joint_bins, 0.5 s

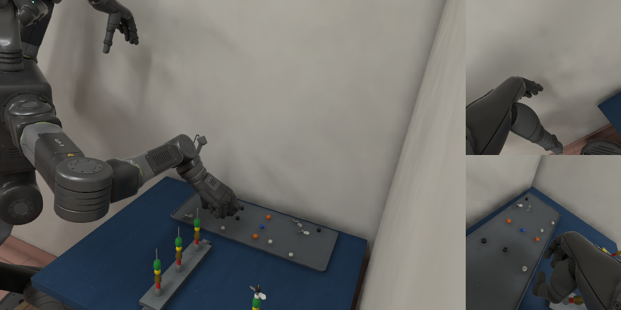R joints 95 87 -100 121 -134 74 -80, 429 -455 73, 14 11 -99, 59 -81 -1, 14, tips 17 26 106, 17 68 108, 6 44 74, -10 40 66, -21 39 60. L joints 161 -11 -92 72 119 -115 105, 299 -96 469, 1 10 -99, -85 -52 -6, 96, tips 15 12 123, 21 -106 124, 4 -106 125, -13 -107 122, -28 -104 102. Torso joints 242. Base. Camera -31 -1173 693, 50 74 -45, 84 -54 6

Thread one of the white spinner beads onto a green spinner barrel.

109 109 120 112 109 114 150 38 128 128 128 128 128 128 128 128 128 128 128 128 128 128 128 128 128 128 128 128 128 128 255 128 128 128 128 128 128 128 128 128 128 128 128 128 128 128 128 128 128 128
